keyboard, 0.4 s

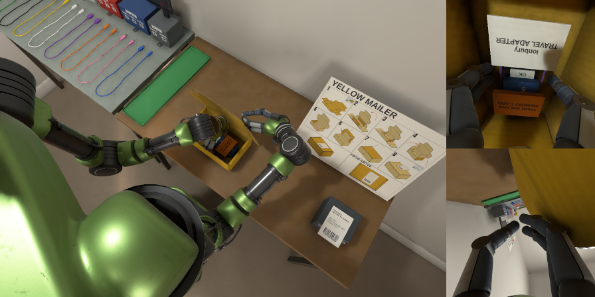R 73 783 443, -77 37 52, -61 -18 -77, 1, tips 0 -11 145, 12 7 147, -12 9 147. L -37 939 414, 0 100 -1, 61 1 79, 91, tips 0 54 145, 12 -53 147, -12 -53 147. Base. Camera 1757, -1 93 38, 100 2 0

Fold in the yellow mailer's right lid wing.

R> d62 f16 s8 k5 j4 z68 thumb 0 -20 -1 index 0 29 -4 middle 0 19 -2 L> z12 thumb 0 1 1
